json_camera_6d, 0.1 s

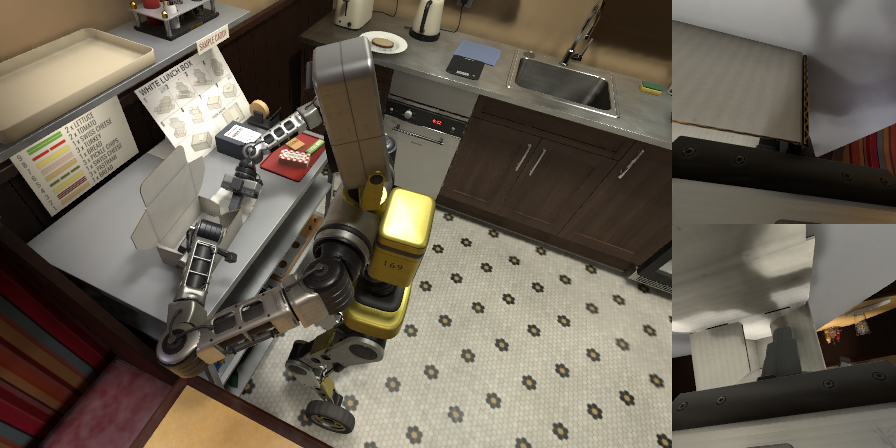R -330 -28 1182, -30 95 -10, 95 29 -14, 0. L -416 119 1060, -51 46 73, -29 70 -65, 9. Base. Camera 938, 9 -65 -75
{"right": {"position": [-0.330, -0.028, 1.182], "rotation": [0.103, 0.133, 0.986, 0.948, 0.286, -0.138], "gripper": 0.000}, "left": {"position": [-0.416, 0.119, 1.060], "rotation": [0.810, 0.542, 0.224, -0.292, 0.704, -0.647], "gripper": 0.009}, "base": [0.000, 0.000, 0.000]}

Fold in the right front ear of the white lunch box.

{"right": {"position": [-0.318, -0.001, 1.161], "rotation": [0.103, 0.134, 0.986, 0.947, 0.290, -0.138], "gripper": 0.000}, "left": {"position": [-0.416, 0.120, 1.062], "rotation": [0.804, 0.551, 0.223, -0.303, 0.702, -0.644], "gripper": 0.000}, "base": [0.000, 0.000, 0.000]}
